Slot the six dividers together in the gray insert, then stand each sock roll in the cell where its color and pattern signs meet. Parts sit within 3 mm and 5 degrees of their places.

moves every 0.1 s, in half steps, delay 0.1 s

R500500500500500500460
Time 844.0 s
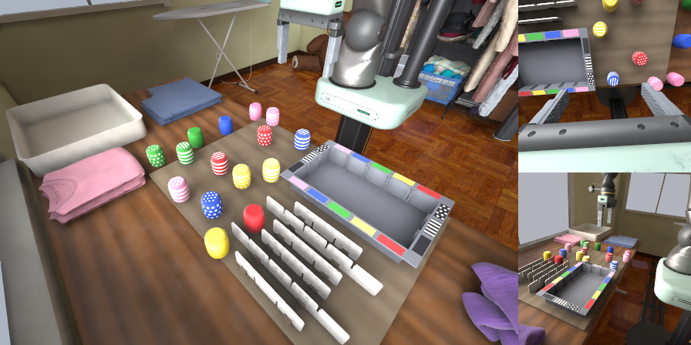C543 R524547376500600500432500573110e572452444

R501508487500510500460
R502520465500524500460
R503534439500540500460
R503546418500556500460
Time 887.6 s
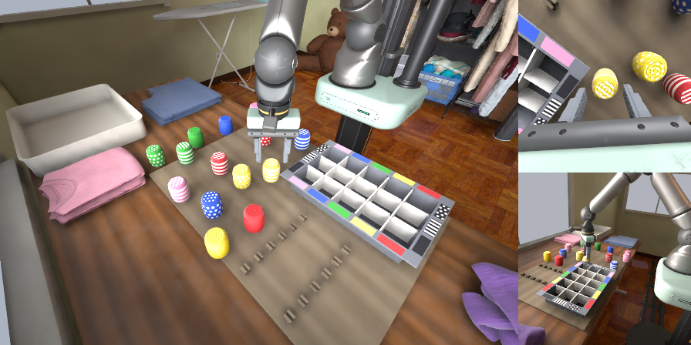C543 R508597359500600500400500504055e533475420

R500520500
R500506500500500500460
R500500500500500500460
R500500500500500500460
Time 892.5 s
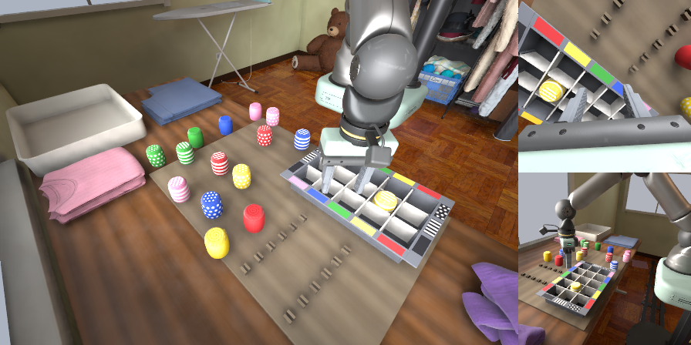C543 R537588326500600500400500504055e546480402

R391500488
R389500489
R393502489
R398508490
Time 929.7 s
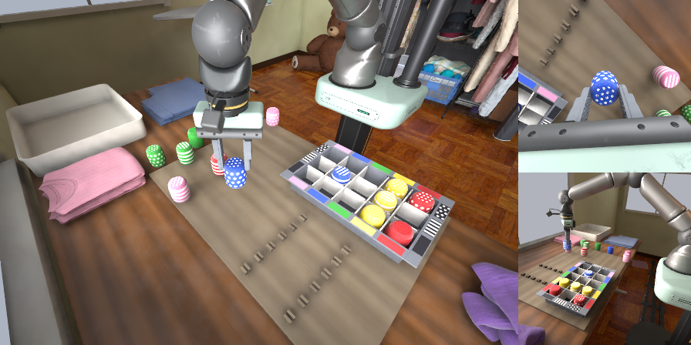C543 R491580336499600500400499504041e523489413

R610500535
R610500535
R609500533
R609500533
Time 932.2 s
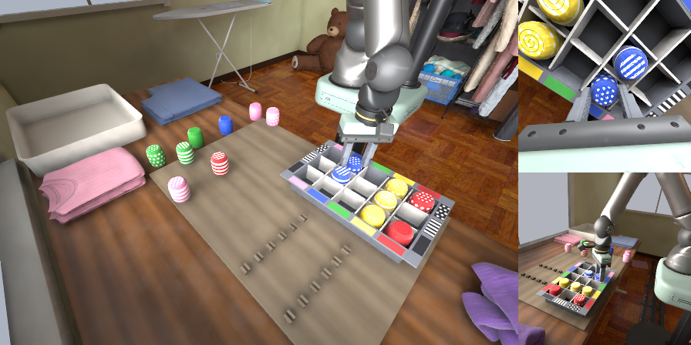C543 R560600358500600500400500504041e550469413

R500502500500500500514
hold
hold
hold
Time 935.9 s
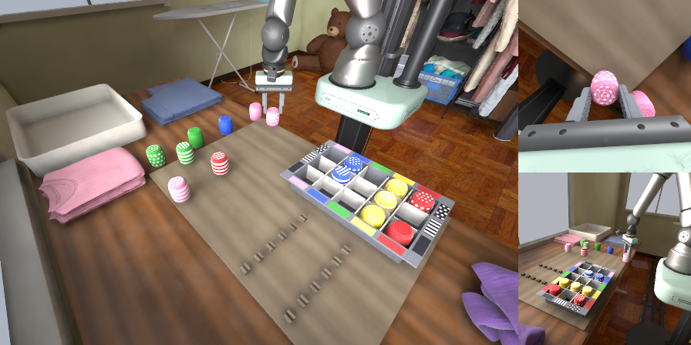C543 R512601428500600500400500504041e541461457

R500474500500500500490
R501448497
R505418492
R513404478
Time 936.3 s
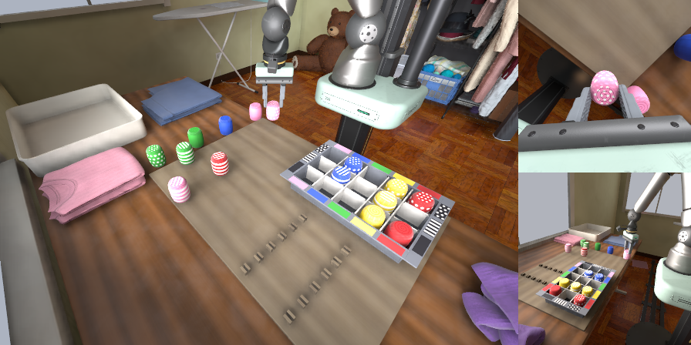C543 R512592427500600500400500504041e547458459

R535432446
R555470413
R564492399
R566498398500500500500
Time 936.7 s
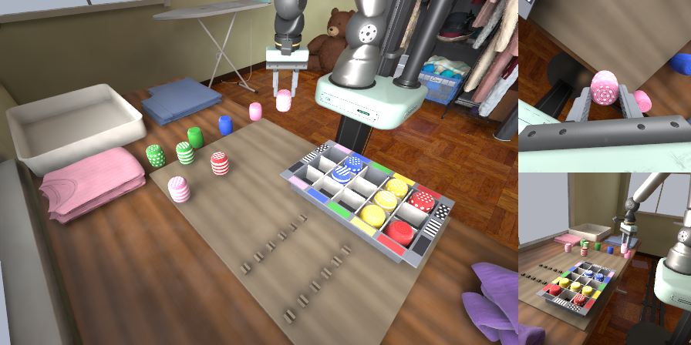C543 R523580410500600500400500504041e564453454

R566500398
R566500398
R566500398
R564502399
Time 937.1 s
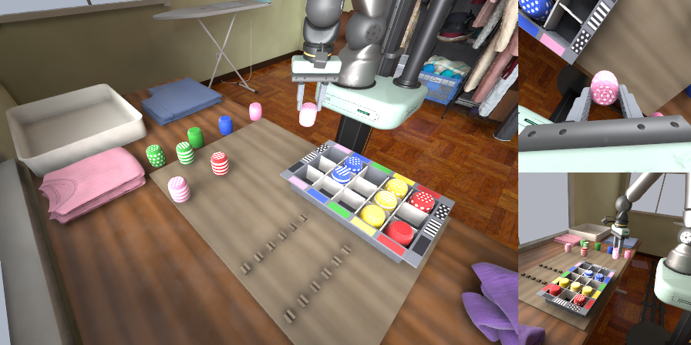C543 R536580390500600500400500504041e561454448

R560506404e460522447
R554512417
R537524445
R518530469
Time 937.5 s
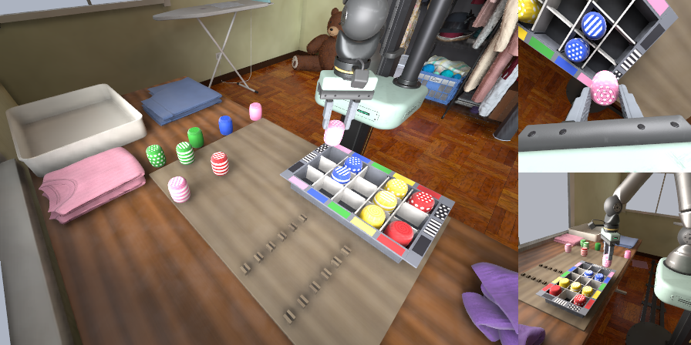C543 R549582371500600501400500504041e553459436

R506520487
R501506497
hold
hold
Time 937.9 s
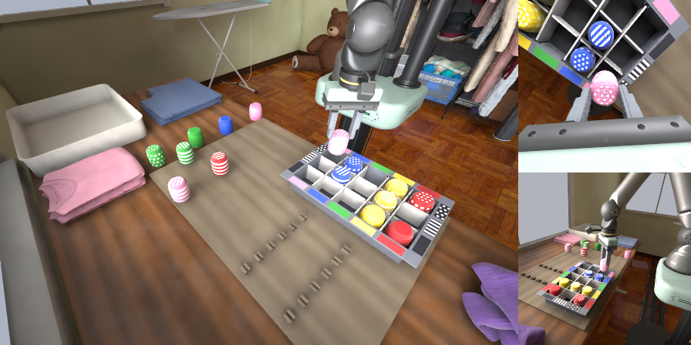C543 R550585368500600500400500504041e551461431

R500522500
R500544500
R500554500
R501552502
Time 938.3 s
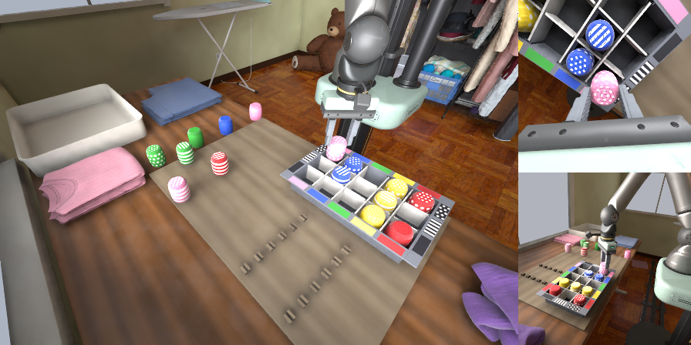C543 R550592368500600500400500504041e548463428

R500540500
R500526500
R500512500
R500504500
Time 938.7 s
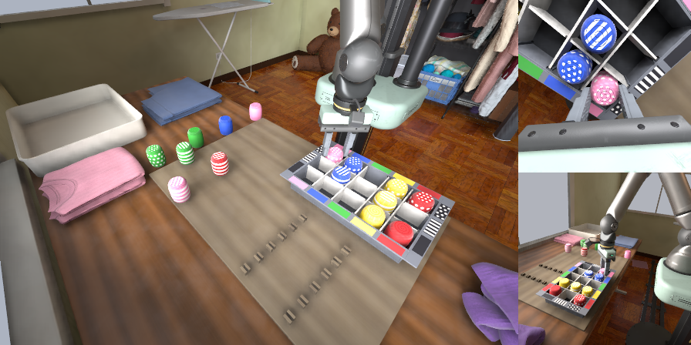C543 R550600368500600500400500504041e545467421

hold
hold
R500500500500500500514
hold
hold
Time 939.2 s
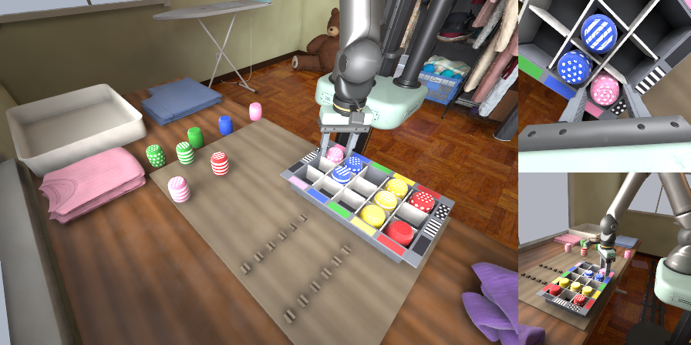C543 R550600368500600500400500504055e545467421

hold
R500488500
R500466500
R480450499
R444446500
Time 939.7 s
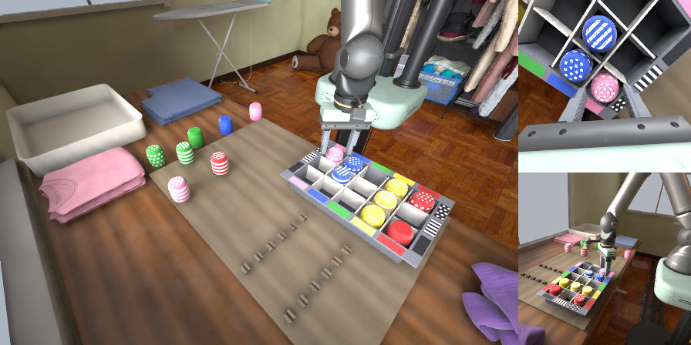C543 R550596368500600500400500504055e547466424

R414460499
R394482497
R385498497e444526515
R383502497
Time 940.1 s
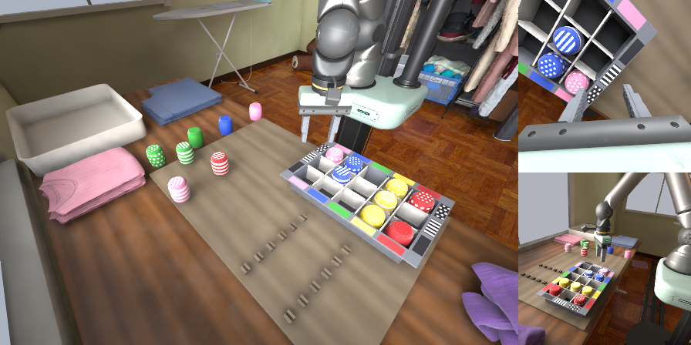C543 R533588368500600500400500504055e542465431

R383502497
R383500495
R383500495
R383500497
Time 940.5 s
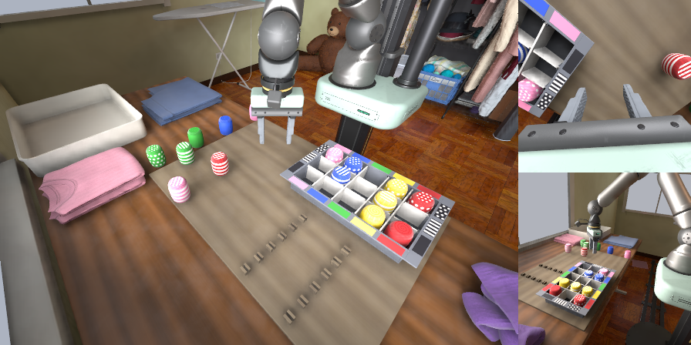C543 R507588367501600500400501504055e530472434

R386502498
R392506496
R411514497
R445524497e467538498
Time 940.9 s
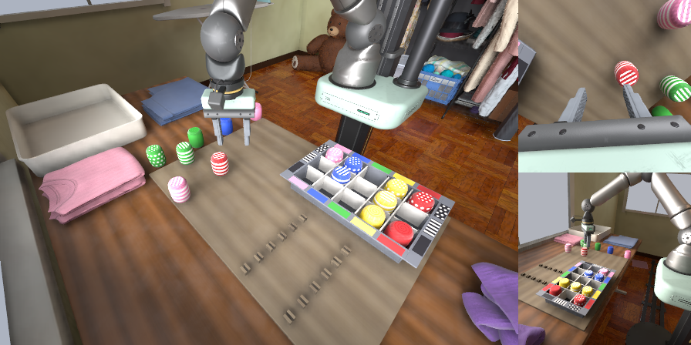C543 R481588366501600500400501504055e518482434

R474522499
R491512499
hold
hold
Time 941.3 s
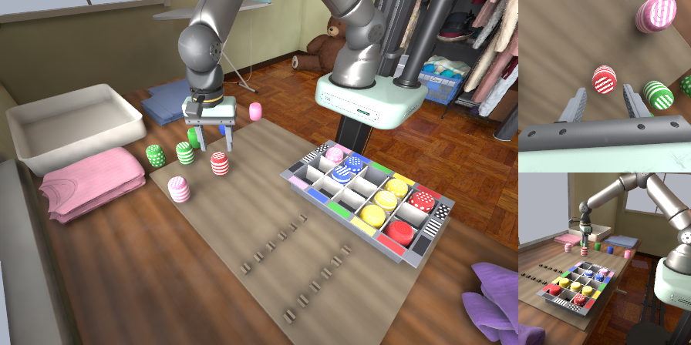C543 R473592366500600500400500504055e513488433

hold
R500516500
R500534500
R502538499
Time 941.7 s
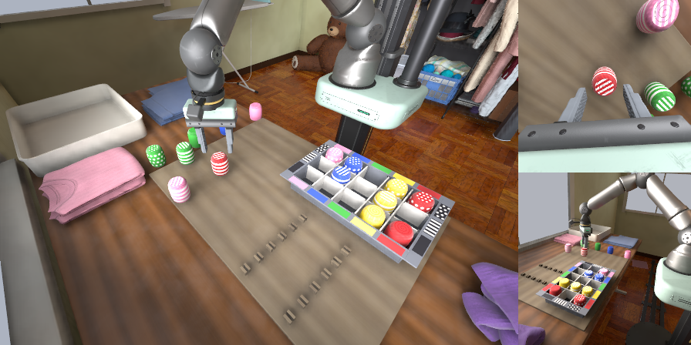C543 R473595366500600500400500504055e513488433

R502532499
R500520500
R498506501500500500460
R500498500500500500460
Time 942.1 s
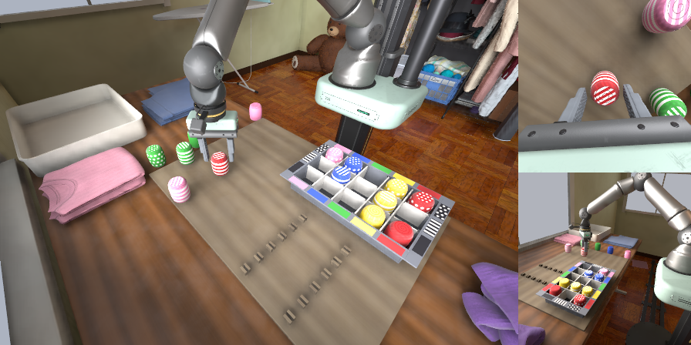C543 R474601366500600500400500504050e511491431

R500500500500500500460
R500500500
R500496500
R500476500
R500452500
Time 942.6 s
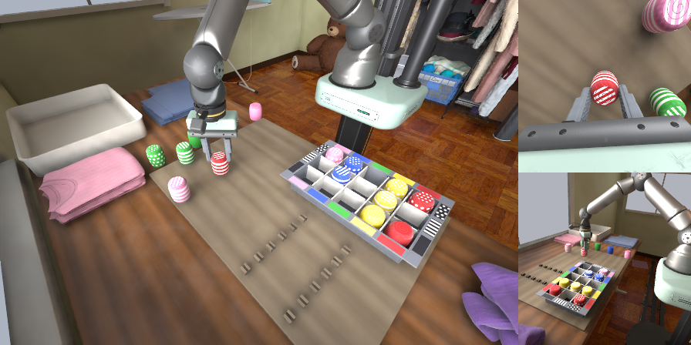C543 R474600366500600500400500504041e512490432

R506424498
R516410492
R549428477
R580460463
